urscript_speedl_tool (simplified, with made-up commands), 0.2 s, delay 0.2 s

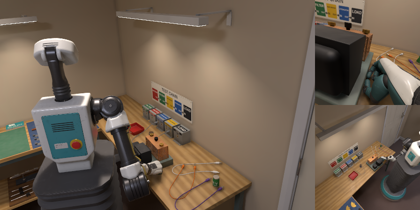R -78 984 1211, -5 86 51, 88 -20 43, 0, tips 16 37 107, 19 55 107, 7 43 74, -10 40 66, -21 39 60. Base. Camera 997, -3 41 91, 100 6 0

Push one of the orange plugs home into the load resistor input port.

speedl(in_tool([0.000, 0.000, 0.000, 0.00, 0.00, 0.00]), a=5)
rq_move(251)
set_thumb([-0.002, -0.004, -0.006])
set_index([0.000, 0.000, 0.000])
set_middle([0.000, 0.000, 0.000])
set_ring([0.000, 0.000, 0.000])
set_little([0.000, 0.000, 0.000])
set_base([0.000, 0.000, 0.00])
